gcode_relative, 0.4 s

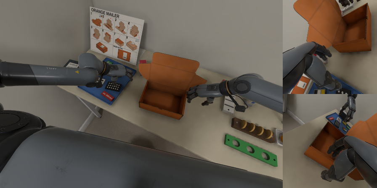R 432 -208 134, 0 0 -100, 16 99 0, 52, tips 16 13 124, 27 81 125, 6 82 125, -16 81 121. L 480 200 131, 12 -2 -99, -57 81 -9, 78, tips 17 1 124, 28 -93 125, 6 -94 125, -13 -40 67. Base. Camera 115 14 672, 49 10 -87, 21 -98 0

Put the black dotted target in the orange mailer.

T2 G91 G1 X8.6 Y27.8 Z-11.5 A0.0 B2.1 C16.0 S78.2
